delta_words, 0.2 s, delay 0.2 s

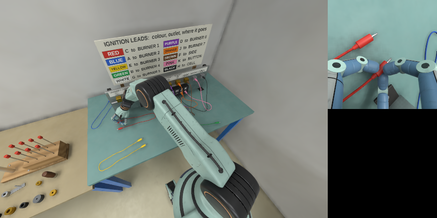R -338 703 433, -48 85 -23, -76 -28 58, 10, tips 0 -14 132, 9 5 130, -12 8 132. Base. Camera 1547, 0 78 62, 100 0 0

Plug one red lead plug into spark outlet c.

R up 26 tipaway 0 close 10t500505497i498499499m506494495
